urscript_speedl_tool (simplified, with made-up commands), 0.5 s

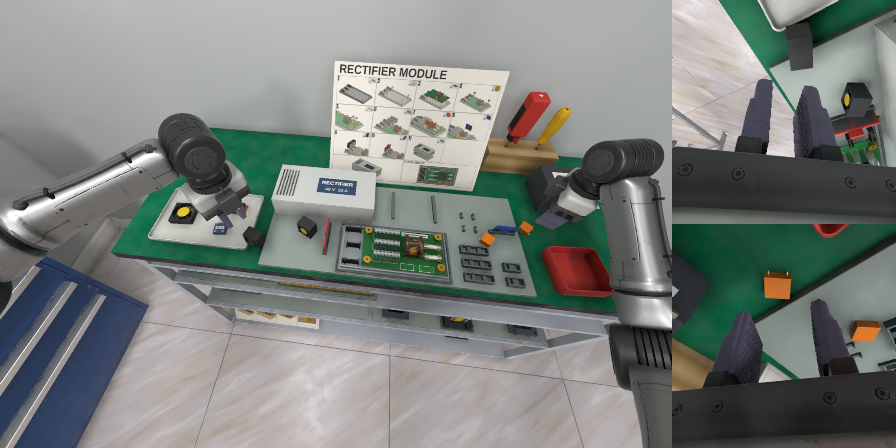R 495 491 350, 1 100 6, -55 6 -83, 43. L -213 433 308, 0 100 0, 71 0 71, 21. Camera 584, 0 84 55, 100 0 0

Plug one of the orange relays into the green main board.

right: speedl(in_tool([0.019, -0.015, 0.079, -0.08, 0.06, 0.34]), a=5)
right: rq_move(138)
left: speedl(in_tool([0.000, 0.000, 0.000, 0.00, 0.00, 0.00]), a=5)
left: rq_move(197)
